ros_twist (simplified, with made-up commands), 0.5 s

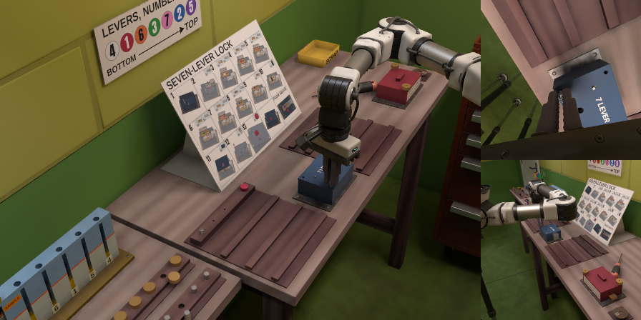R 528 231 64, -1 0 -100, 99 -11 -1, 8. Base. Camera 15 1150 882, 52 -61 -59, -78 -63 -4

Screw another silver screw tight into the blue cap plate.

twist: {linear: {x: -0.001, y: -0.001, z: -0.010}, angular: {x: 0.00, y: 0.00, z: 0.00}}
gripper: {position: 0.000}
cmd_vel: {linear: {x: 0.000, y: 0.000}, angular: {z: 0.000}}
